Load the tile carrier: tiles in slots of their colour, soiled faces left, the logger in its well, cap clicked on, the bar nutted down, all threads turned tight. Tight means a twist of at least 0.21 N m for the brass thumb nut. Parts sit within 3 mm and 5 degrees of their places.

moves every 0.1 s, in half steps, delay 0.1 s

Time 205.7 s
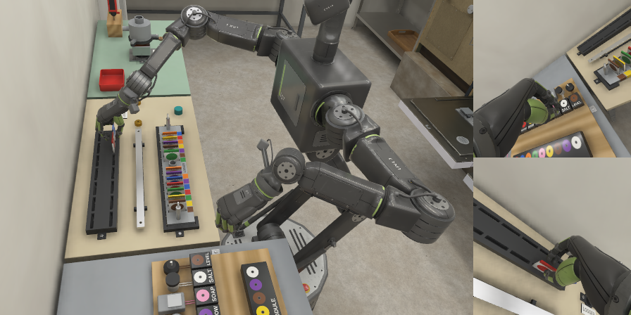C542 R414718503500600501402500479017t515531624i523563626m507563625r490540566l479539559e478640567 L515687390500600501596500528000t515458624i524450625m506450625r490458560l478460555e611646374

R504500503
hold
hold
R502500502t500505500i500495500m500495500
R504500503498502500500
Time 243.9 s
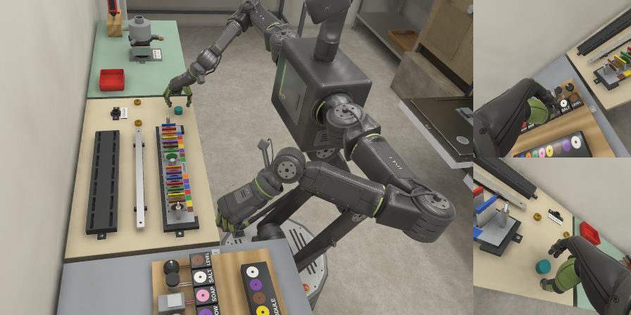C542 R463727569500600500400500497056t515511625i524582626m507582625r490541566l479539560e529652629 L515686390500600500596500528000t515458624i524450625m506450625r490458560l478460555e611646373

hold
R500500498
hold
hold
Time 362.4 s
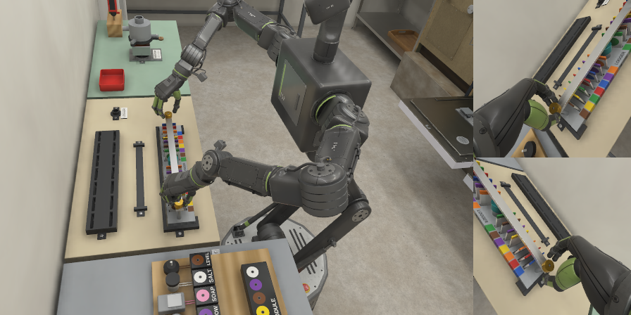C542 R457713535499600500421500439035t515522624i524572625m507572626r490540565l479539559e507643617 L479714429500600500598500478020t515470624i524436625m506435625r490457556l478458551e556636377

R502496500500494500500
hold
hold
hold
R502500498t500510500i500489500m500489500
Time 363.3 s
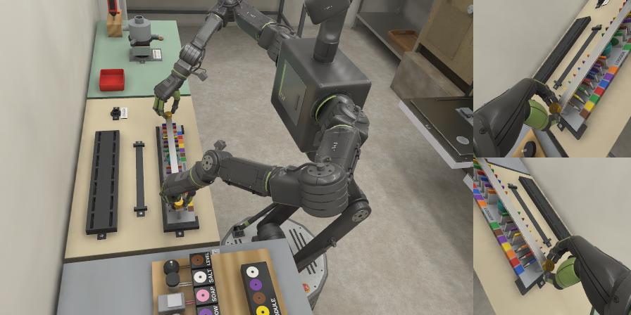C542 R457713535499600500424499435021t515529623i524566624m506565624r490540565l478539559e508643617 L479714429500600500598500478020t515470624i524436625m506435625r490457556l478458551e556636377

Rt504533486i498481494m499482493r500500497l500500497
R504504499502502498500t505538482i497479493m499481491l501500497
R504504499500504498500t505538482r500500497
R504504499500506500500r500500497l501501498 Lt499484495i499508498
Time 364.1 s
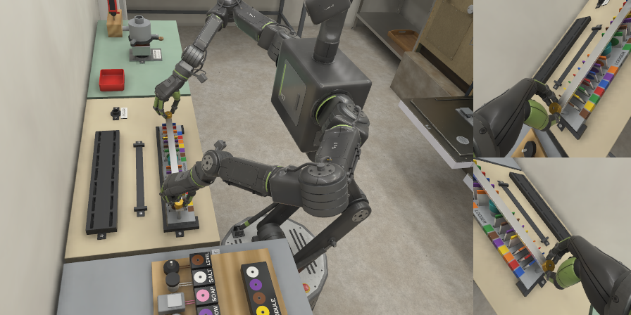C542 R457713534499600500416499446019t512530623i524564625m506563625r490540559l479540554e507644617 L479714429500600500598500478020t515470624i524435625m506435625r490457556l478458551e556636377

R502504500500548500500t509526490i498487495m500487494e474496477
R502504500500552498500t510525491i498488496m500487495r499501499l500501499
R502504500500552498500t510524492i497489497l500501499
R502504502500546500500t512524492i498490497r500501499
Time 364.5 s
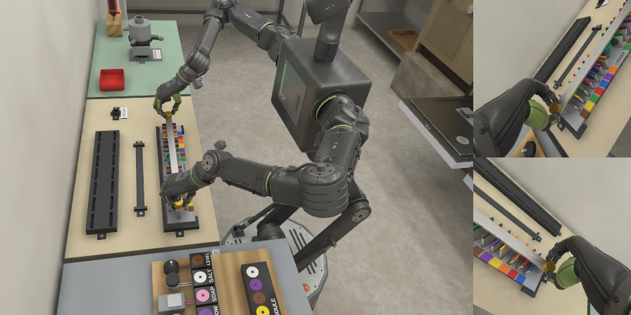C542 R457713534499600500403499477018t509530623i524562624m507565625r490542557l478541552e502643612 L479714429500600501598500478020t515470624i524435625m506435625r490457556l478458551e556636377

R502504502500538500500t514524492i498491497m499486494r500501499l500501499
R501504504502524498500t516523492i498493497
Rt516522493i497494498
Rt517522493
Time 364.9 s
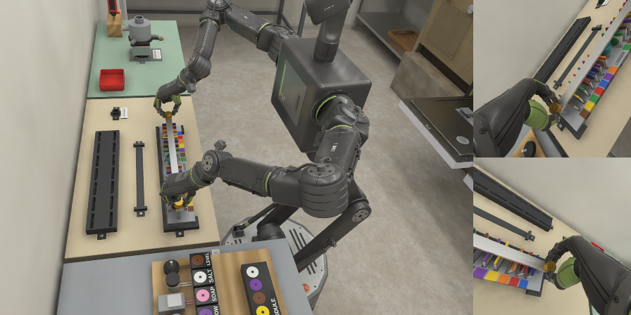C542 R457713534499600500400499498018t507530623i525560624m507565625r490543556l478542551e497643607 L479714429500600501598500478020t515470624i524435625m506435625r490457556l478458551e556636377

Rt518524492i497493498m499485494
R501502506t514519494i498494498m499488495 Lt500488497i499507498m500506498
R501496506t505506499i500498499m499496499 Lt500496499i500502499m500502499
R501490506t499499500i500501500m500501500 L502504498t500501500i500499500m500499500
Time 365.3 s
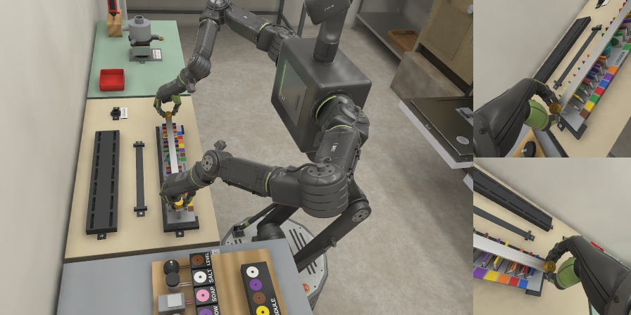C542 R457713534499600500400499498019t508530623i524561625m507565625r490543556l478542551e497643607 L479714429500600501598500478020t515470624i524435625m506435625r490457556l478458551e556636377

R501490506t499497500i500503500m500503500 L502502500500498500500t500503500i500497500m500497500
Rt499495500i500504500m500505500 L502500500500492500500t500505500i500495500m500495500
R504496503t504493500i499507500m500506500r500500503l500498503 L504498503500478500500t500506500i500494500m500494500r500502503l500502504
Rt506495501i499507501m500503500r500499504l500499503 L504496503500464500500i500496500m501496500r500501503l500501503
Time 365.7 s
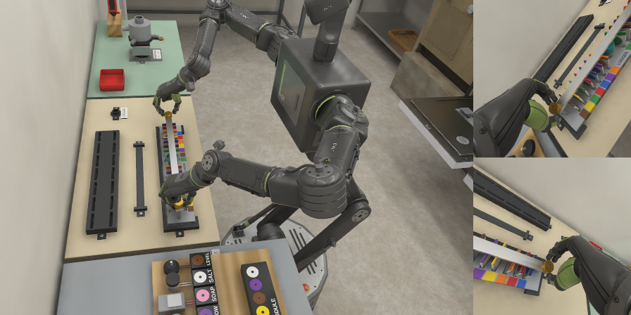C542 R457712534499600501400499499028t507525623i525566625m507570626r490543556l478542551e497643608 L479714429500600501599500483029t515475624i524431625m506431625r490457556l478458551e556636377

Rt506498501r500498507l501498506 L502494500500446500500r500502506l501502506
Ri500502500r500499504l501500504 L502494500500430500500r500501504l501501504
Rt502500500r500501503l500500503 L500496502500422500500l500500503
Rt501500500r500500502l500500502 L500496502500424500500m500500501r500500502l500500502e438498537
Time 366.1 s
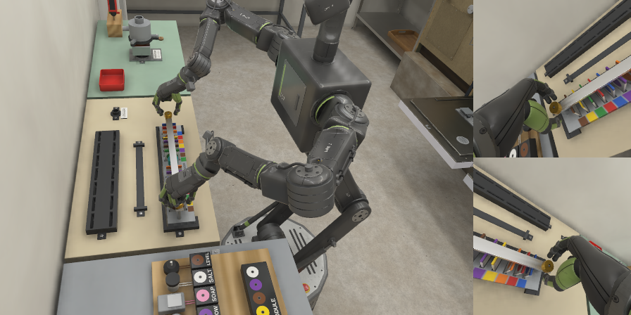C542 R457712534499600501400499500035t514522624i524572625m507572626r490541563l478540557e497643608 L480714429500600501596499527035t515478624i524428625m506428625r490459562l479461557e551639379

Rt501500500r500500502 L502494500500438500500r500500502
L504496501500456500500r500500502
Rr500499501l501500501 L502496500498472500500r500500502l501500501
Rr500499501 L502496500498486500500
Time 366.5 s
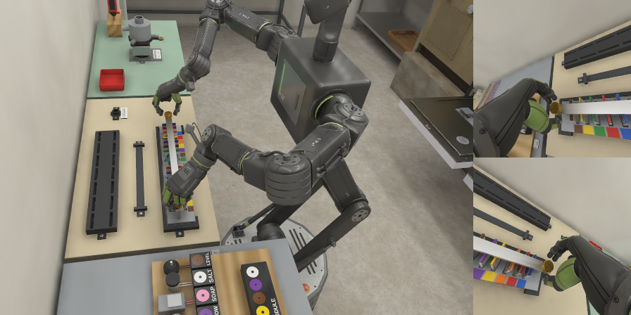C542 R457712535499600501400499500035t515522624i524572625m507572626r490541565l478540558e497642608 L480713430500600501577499564035t515478624i524428625m506428626r490459564l478461559e540639385

Rr500499501l500499501
Rl500499501
L502498498
hold
Lr500501501
hold
Rt500505500i500496500m500494500 Lt500489501i500511501m500511500
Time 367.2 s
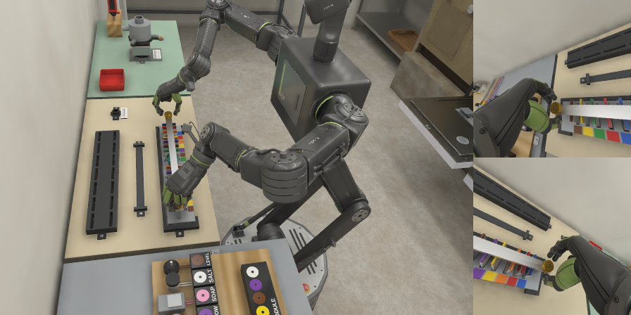C542 R457712535499600501400499500035t515522624i524572625m507572626r490540566l479539560e497642608 L480713430501600500574500567035t515478624i524428625m506428626r490460566l479461560e539639386

R502500498 L502500500
R504502499t500505500i500496500m500494500 L502504500t500496500i499502500m500503499
R504502501t500504500i500496500m500496500 L504506501t501486495i498505497m499507496r500500498l500500498
Rt500504500i500496500m500499500 L504506501t503476490i498510495m499511494r500500497
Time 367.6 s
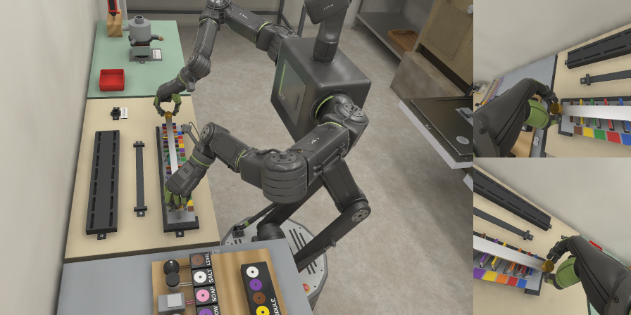C542 R457713534499600501400499500025t515527624i524567625m507566626r490540566l479539560e497643607 L479713429500600500574500567023t515472625i524434626m507434626r490460566l479461559e538639386

Rt500505499i499498500m499496499 L502506500t503472488i498513495m499514494r500500497l500500497
R502500498t501515495i499494498m499491496r500501498l501500498 L502504500t504466484i498518494m500517493r500500497
R502502498t502519493i498491497m499489495r500500497l501500497 L502502500502502500500t504465484m500517493r500500497l501499497
Rt501516495i499493498m500491496r500500497 L502502500502506500500t504464483i497519493m500519492r500500497
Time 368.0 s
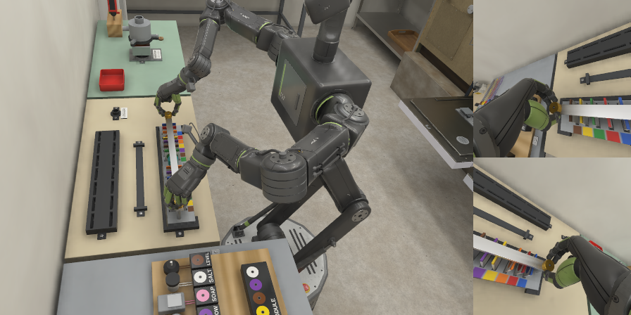C542 R458713535499600501400499500020t515530624i524566625m506564625r490540565l479539559e497643607 L480714430500600500574500567019t516469623i524435625m506435624r490460562l479461556e538639387

R502502498i499492498m500490497r500500497l501500497 L502504500500510500500m499519492r500500497l500499498
R502504500t501518495i499491498r500500497 L502504502500518500500t503464483r500500497l500500498
R502506500t501520494i499490497m500488496r500500497l500500498 L502502502500532498500t502465484i498518494m499518493l500500498
Rt502521493r500500497l500500498 L502502500500546498500
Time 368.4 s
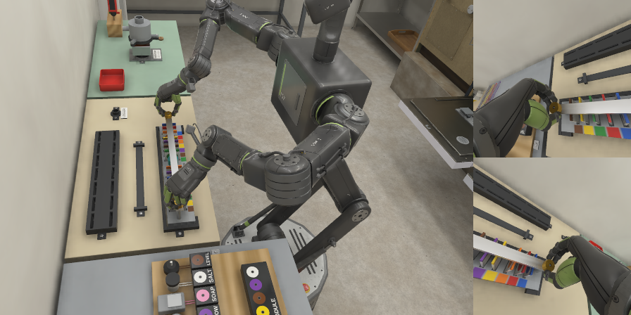C542 R457713535499600501400499500020t515530624i524565625m506564625r490540561l480539555e497643607 L480714429500600500581500559019t517469624i523435625m505436624r491460559l479460553e540639385

R502506498t501520494m500489496l500500498 L502504500500556500500t501466485m500516493r499499498l500499498
Rt501518494i498492498m499490496r500501498l500501498 L502504502500562500500t500468485i497517494m500515493
Rt501517495r500501498 L502502502500564500500t497469486m500513494r500499499e543494478
Rt501516495i499493498m500491497l500501499 L502502502502560500500t496471488i498516495r500498499
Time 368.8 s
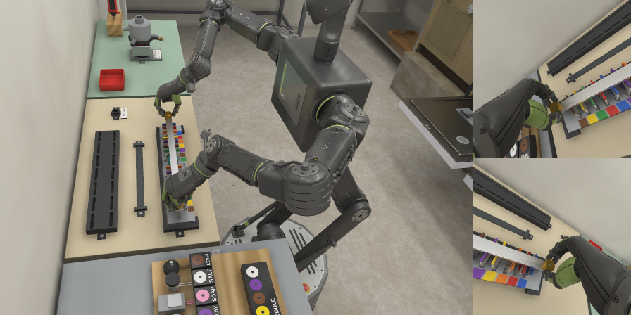C542 R457713534499600501400499500020t515529624i524565625m506564625r490541558l479540553e497643607 L480714429501600500598500521018t520469624i523434625m505437624r490460557l478459551e549639380

Rr499501499l500501499 L502502502502552500500t494471488m501512495l500499500
L501502504500538500500
R502506500r500501499l500501499 L501502504500520500500
Lt492472488m501510496r500499500
